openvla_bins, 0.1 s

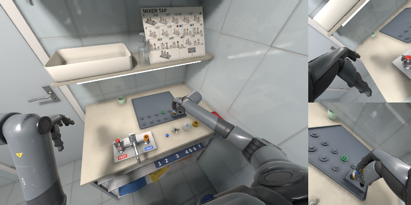R 159 51 831, -4 71 71, -40 -66 64, 9, tips 17 33 123, 25 59 125, 6 58 125, -13 40 60. L -368 131 461, 0 73 68, 26 65 -71, 96, tips 17 13 122, 29 -106 123, 6 -107 125, -18 -107 121. Base. Camera 682, 0 -73 -68

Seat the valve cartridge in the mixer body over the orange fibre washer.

121 129 118 128 128 128 0 128 128 128 128 128 128 128 128 128 128 128 128 128 128 128 128 128 128 255 128 128 128 128 128 128 128 128 128 128 128 128 128 128 128
